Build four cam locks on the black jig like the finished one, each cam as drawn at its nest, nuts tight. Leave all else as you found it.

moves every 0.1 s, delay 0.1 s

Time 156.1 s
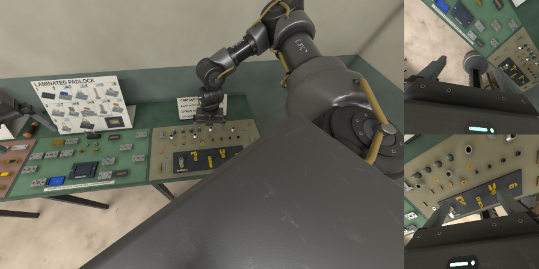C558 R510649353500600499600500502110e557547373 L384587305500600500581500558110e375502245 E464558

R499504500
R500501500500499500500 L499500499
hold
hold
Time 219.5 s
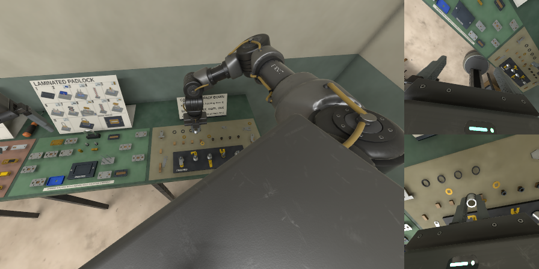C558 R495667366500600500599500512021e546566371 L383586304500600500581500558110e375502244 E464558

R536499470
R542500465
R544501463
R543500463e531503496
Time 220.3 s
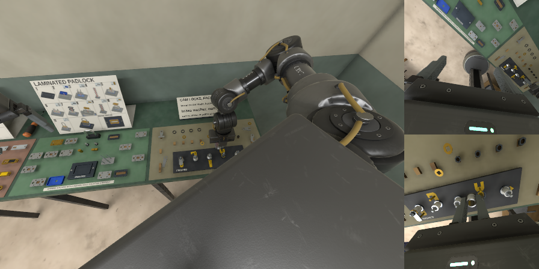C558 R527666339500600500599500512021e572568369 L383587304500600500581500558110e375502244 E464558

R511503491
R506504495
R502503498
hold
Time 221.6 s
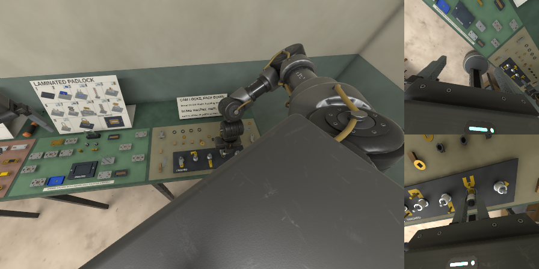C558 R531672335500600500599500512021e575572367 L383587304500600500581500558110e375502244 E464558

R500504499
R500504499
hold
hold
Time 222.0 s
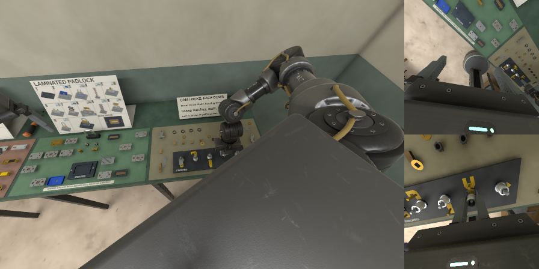C558 R531674335500600500599500512021e575574367 L383587304500600500581500558110e375502244 E464558

hold
R500503500
R500507500
R500511500
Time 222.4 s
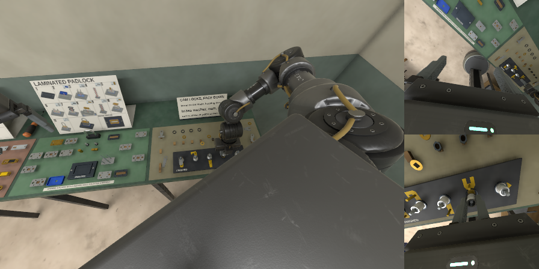C558 R531676335500600500599500512021e575575367 L383587304500600500581500558110e375502244 E464558

R500513500
R500510500
R500505500
R500502500
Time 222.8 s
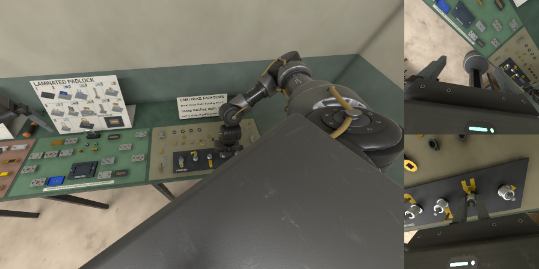C558 R531680335500600500599500512021e575577366 L383587304500600500581500558110e375502244 E464558

hold
hold
hold
R500501500500500500510
R500501500500500500508
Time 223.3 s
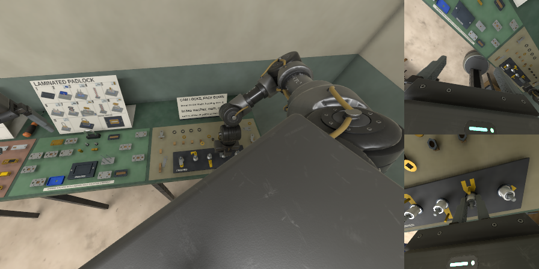C558 R531680335500600500599500512021e575577366 L383587304500600500581500558110e375502244 E464558

hold
hold
hold
hold
R500493499
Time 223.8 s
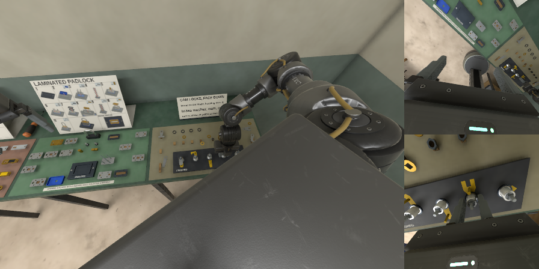C558 R531680335500600500599500512029e574578366 L383587304500600500581500558110e375502244 E464558

R500486500
R499479502500500500503
R498475505e498481506
R493480512500499500500
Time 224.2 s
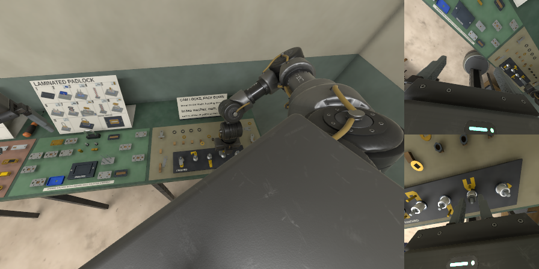C558 R531673336500600500599500512029e575574367 L383587304500600500581500558110e375502244 E464558

R487488521
R481495532500498500500
R478499540500497500500
R476500543500497500500
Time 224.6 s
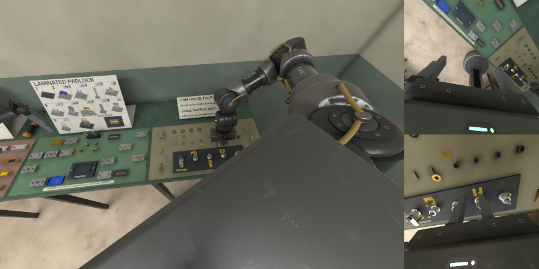C558 R525669346500600500599500514032e573568369 L383586304500600500581500558110e375502244 E464558

R476500542500498500500e482492505
R479500536500498500500
R484503529
R489511519501499500500
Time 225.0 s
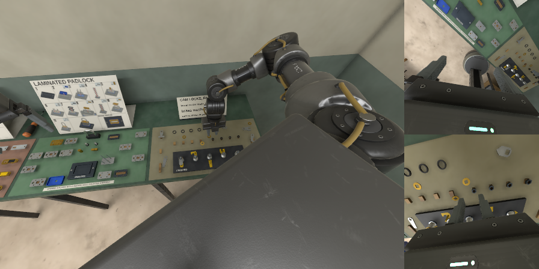C558 R515669363500600499598500517032e566565370 L383586304500600500581500558110e375502244 E464558

R493518512501499500500
R497517506
R499512502
R500506500
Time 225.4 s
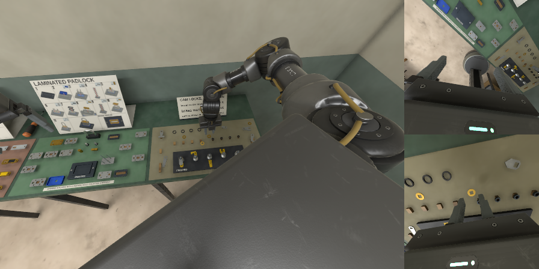C558 R512675368500600500598500518032e561569370 L383586304500600500581500558110e375502244 E464558

hold
hold
R500505500500499500500
R500510500
R500513500
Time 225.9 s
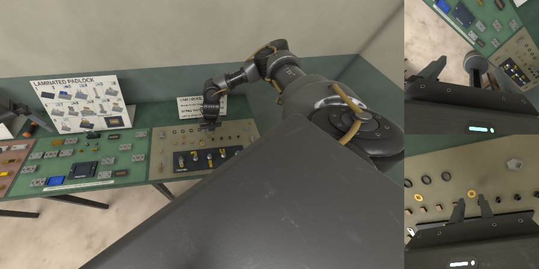C558 R513677368500600500598500519032e561570370 L383586304500600500581500558110e375502244 E464558

R500514500
R500513500
R500510500
R500507500
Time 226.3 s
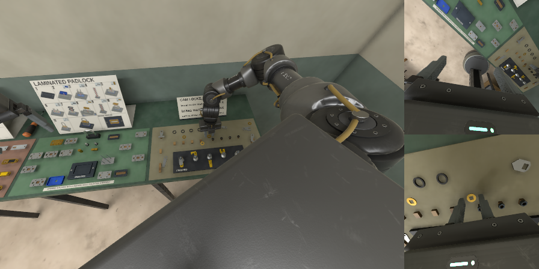C558 R513683368500600500598500519032e559575369 L383586304500600500581500558110e375502244 E464558

R500504500
hold
hold
R500500500500500500480
hold
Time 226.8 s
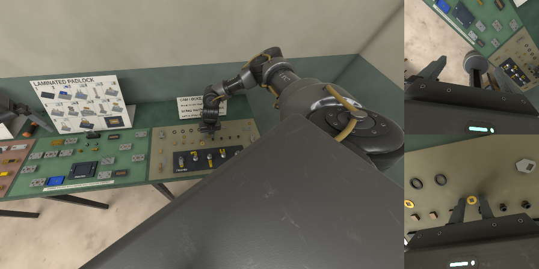C558 R512685368500600500598500519032e559575369 L383586304500600500581500558110e375502244 E464558

hold
hold
hold
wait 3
R500494500
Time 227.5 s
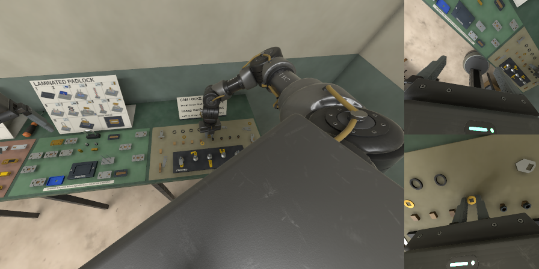C558 R512685368500600500598500519020e559575369 L383586304500600500581500558110e375502244 E464558

R500486500
R500476500
R500470498
R500470494e506480504
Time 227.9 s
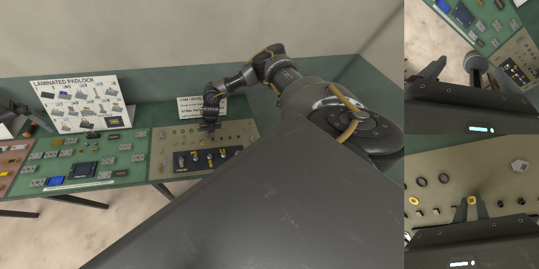C558 R512679368500600500598500519020e561572370 L383586304500600500581500558110e375502244 E464558

R501475488500501500500e504484503
R500485478e501493501
R500494469500502500500e498501500
R500499458499503500500
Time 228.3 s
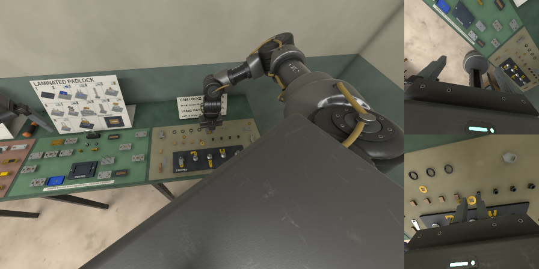C558 R512669361500600501598500518020e562566371 L383587304500600500581500558110e375502244 E464558

R500500452499503500500
R499500453500503500500
R499500460500503500500
R499500469
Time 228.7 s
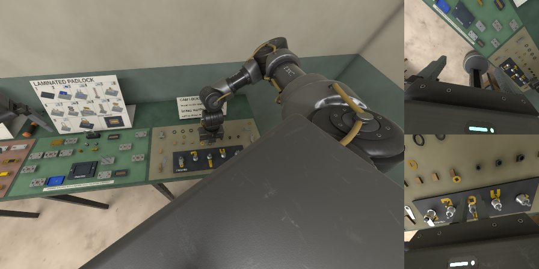C558 R512669344500600500599500514020e559569370 L383586304500600500581500558110e375502244 E464558

R500501479
R500503487
R501505492
hold
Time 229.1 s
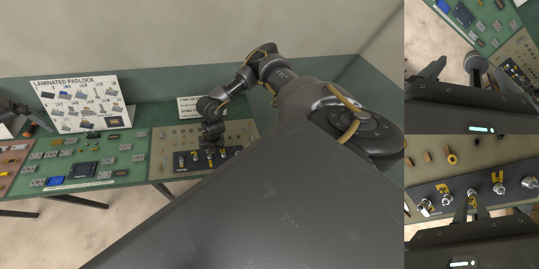C558 R512669334500600500599500512020e554573370 L383586304500600500581500558110e375502244 E464558

R500501499
hold
hold
R500502500
R500504500
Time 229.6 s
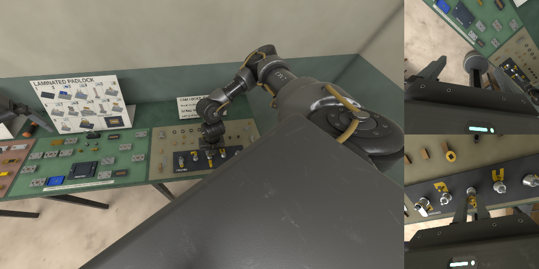C558 R512670333500600500599500512020e554574370 L383586304500600500581500558110e375502244 E464558

R500504500
R500504500
R500503500
R500503500
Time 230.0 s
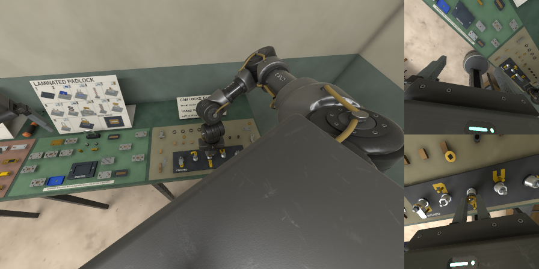C558 R512672333500600500599500512020e554575369 L383586304500600500581500558110e375502244 E464558

hold
hold
hold
R500502500
R500505500
